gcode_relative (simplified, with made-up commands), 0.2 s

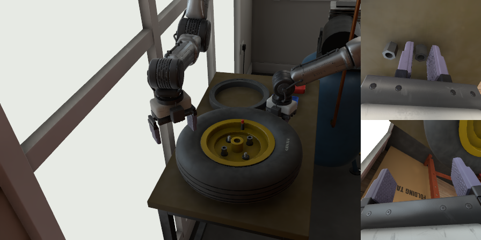R 522 -220 265, 0 0 -100, -70 71 0, 94. L 112 24 22, 0 0 -100, 41 91 0, 26. Camera 1198 94 837, -74 -32 -59, -33 94 -10

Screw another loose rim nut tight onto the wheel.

T2 G91 G1 X0.3 Y0.2 Z-0.2 A0.0 B0.0 C0.5 S0.0
